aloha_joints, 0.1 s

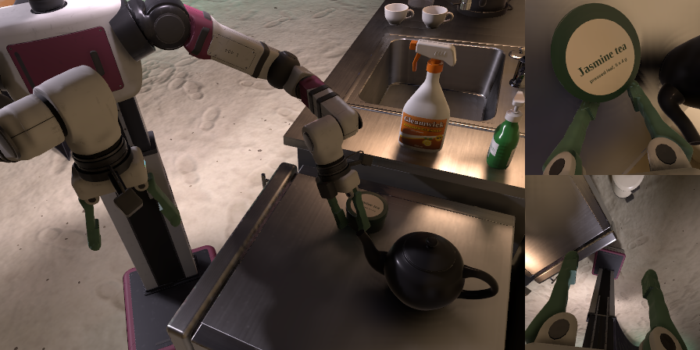R joints 90 -6 33 -163 115 -148, 517 73 295, 0 0 -100, 0 -100 0, 100. L joints 1 57 81 -131 60 -68, 426 480 35, 42 16 -89, 79 41 45, 45. Torso joints 831. Camera 968 164 725, -74 17 -66, 31 95 -10
[0.017, 0.986, 1.422, -2.278, 1.049, -1.191, 0.45, 1.572, -0.112, 0.577, -2.837, 2.008, -2.579, 1.00, 0.831]

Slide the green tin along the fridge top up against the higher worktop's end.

[-0.052, 1.069, 1.385, -2.261, 0.989, -1.240, 0.45, 1.572, -0.112, 0.577, -2.838, 2.008, -2.580, 1.00, 0.831]
